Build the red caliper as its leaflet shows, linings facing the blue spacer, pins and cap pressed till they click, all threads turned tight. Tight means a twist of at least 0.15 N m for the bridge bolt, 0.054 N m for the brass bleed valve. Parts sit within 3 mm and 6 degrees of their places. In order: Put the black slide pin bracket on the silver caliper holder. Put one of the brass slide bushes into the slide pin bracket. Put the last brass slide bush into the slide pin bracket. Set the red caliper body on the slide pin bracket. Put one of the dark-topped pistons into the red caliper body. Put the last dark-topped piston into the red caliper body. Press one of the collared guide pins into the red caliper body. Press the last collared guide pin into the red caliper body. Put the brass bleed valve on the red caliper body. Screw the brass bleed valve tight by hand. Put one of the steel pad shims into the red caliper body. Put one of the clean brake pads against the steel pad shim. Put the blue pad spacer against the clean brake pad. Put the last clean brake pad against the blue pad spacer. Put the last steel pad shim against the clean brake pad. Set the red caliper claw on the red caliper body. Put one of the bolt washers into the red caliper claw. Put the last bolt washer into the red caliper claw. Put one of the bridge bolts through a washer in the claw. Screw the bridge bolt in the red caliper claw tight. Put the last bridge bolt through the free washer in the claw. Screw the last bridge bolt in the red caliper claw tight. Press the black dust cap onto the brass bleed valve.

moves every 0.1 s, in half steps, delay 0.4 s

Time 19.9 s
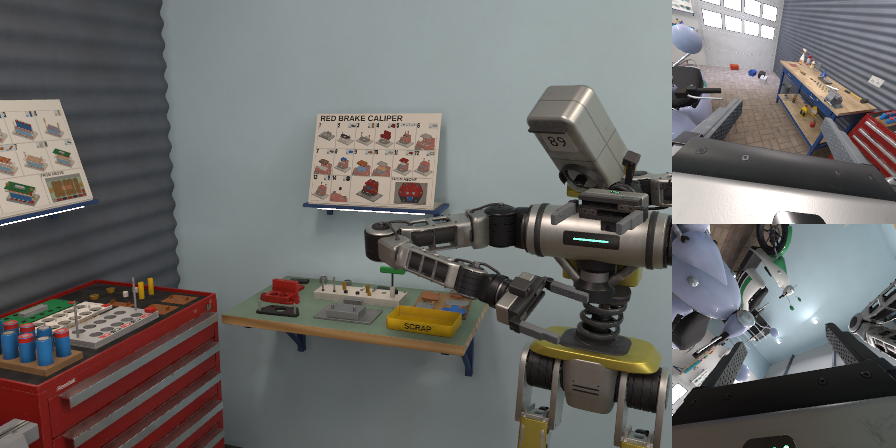C512 R614607541580516442560472575110e526590630 L608562526427518433432500574110e702550515

R473550588448424588500
R447550569452426588500
R425544550460432585500
R411532534467440582500
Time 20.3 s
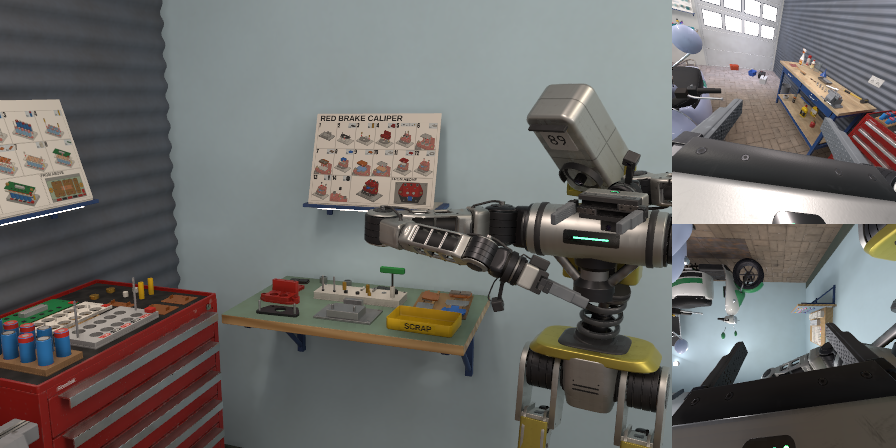C512 R622609560586544474515527595110e526583629 L608562526427518433432500574110e702549515

R404518521474448577500
R406504513480458571500e511456504
R415494506483466564500
R427488501487474552500
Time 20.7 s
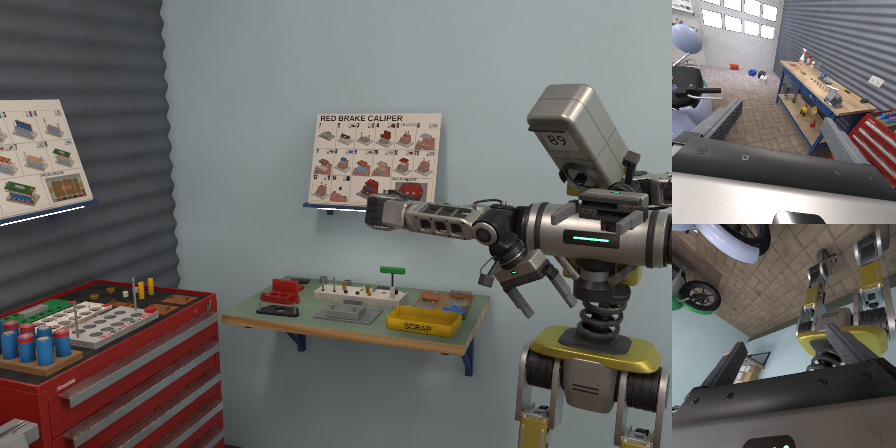C512 R609618574553584490445543571110e527574629 L608562526427518433432500574110e702549515

R442484498491480541500
R459488500495488529500
R477492501498494517500
R491496500499498506500
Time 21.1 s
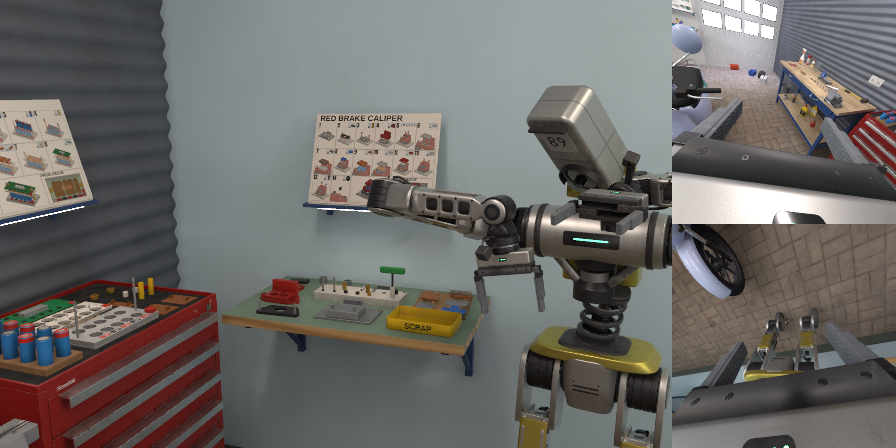C512 R588618576506599485410512543110e529564630 L608562526427518433432500574110e702550515

hold
R501500498500500500500
hold
hold
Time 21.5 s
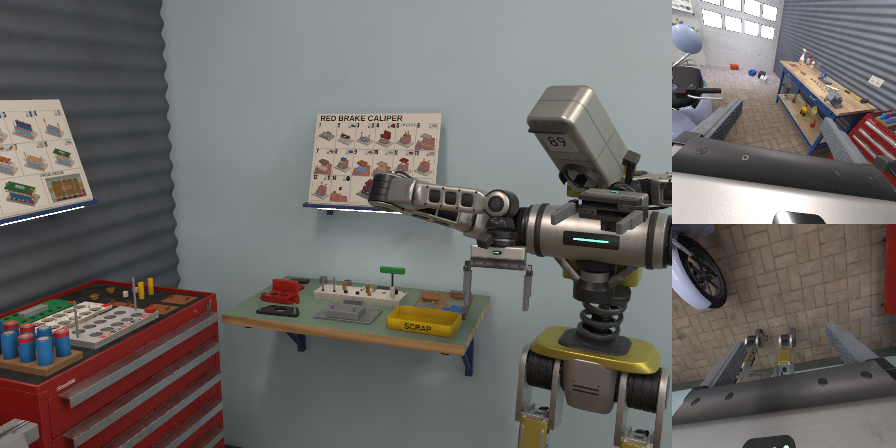C512 R582616576493598483407500537110e530562631 L608562526427518433432500574110e702550515

B505500497
B514500493
R498502499500500500500 B525500488
B535499483
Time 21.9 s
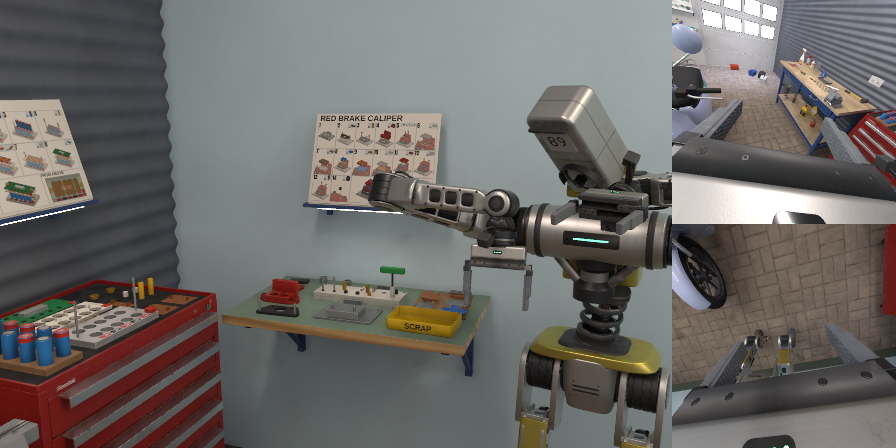C512 R583616576493598482407500537110e530562630 L608562526427518433432500574110e702550515

B544499478
B552499474
R498500499 B558499471
L496502498 B563498469
